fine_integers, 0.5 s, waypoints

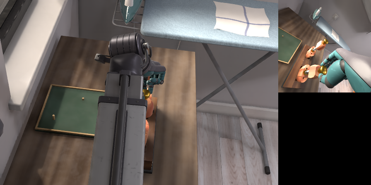R 651 24 275, -12 -15 -98, 96 -28 -8, 22, tips 14 28 122, 24 64 123, 6 65 123, -8 28 65, -16 31 56. Base. Camera -167 -30 1053, 72 6 -69, 17 -98 9
65110,2390,27488,24579,18621,-2897,2162,1407,2767,12155,2370,6380,12280,608,6479,12256,-807,2843,6488,-1643,3066,5592,0,0,0

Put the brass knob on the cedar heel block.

65152,2369,27406,31578,3353,-3029,704,1694,4469,11570,2283,5473,12084,556,5619,11947,-821,2854,6314,-1577,3077,5759,-2,4,1
